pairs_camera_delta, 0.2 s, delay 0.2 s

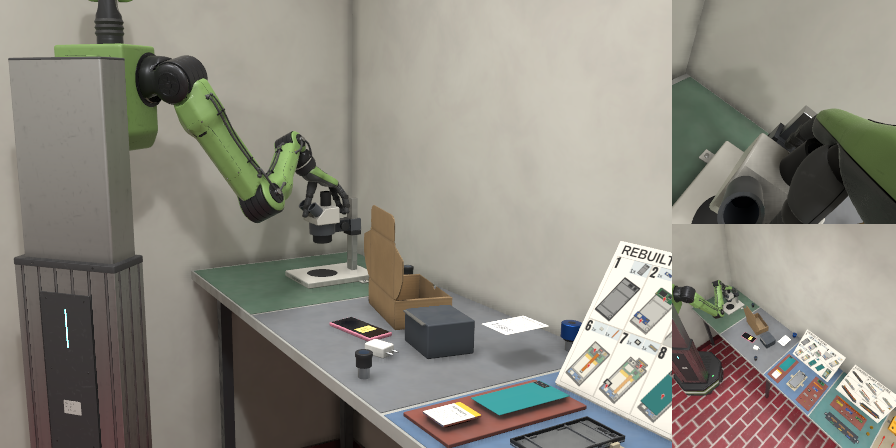R -34 -36 2074, 4 99 16, 88 -11 46, 96, tips 16 -12 123, 21 106 124, 4 106 126, -13 107 121. Base. Camera 561, 0 -98 -19

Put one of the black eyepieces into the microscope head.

position x=-1 y=-47 z=-9 rotation rx=+0.1 ry=-0.1 rz=+0.1 thumb thumb_x=+0 thumb_y=+0 thumb_z=+0 index index_x=+0 index_y=+0 index_z=+0 middle middle_x=+0 middle_y=+0 middle_z=+0 ring ring_x=+0 ring_y=+0 ring_z=+0 | base forward=+0 left=+0 turn_left=+0.0
